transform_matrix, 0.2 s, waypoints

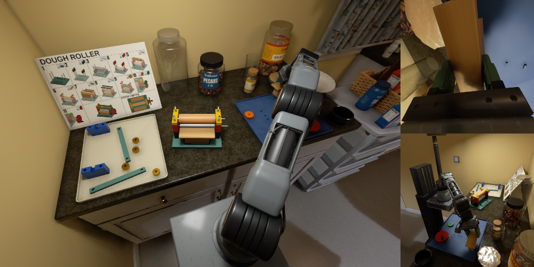R 561 -471 92, 40 -17 -90, -91 -8 -40, 48. Base. Camera 12 141 602, 59 -20 -78, -32 -95 0
matrix: 0.005 -0.915 0.404 0.561 -0.983 -0.079 -0.168 -0.471 0.185 -0.396 -0.899 0.092; gripper: 0.048
base: 0.000 0.000 0.000

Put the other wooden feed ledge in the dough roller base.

matrix: 0.156 -0.887 0.435 0.561 -0.971 -0.219 -0.097 -0.446 0.181 -0.407 -0.895 0.122; gripper: 0.038
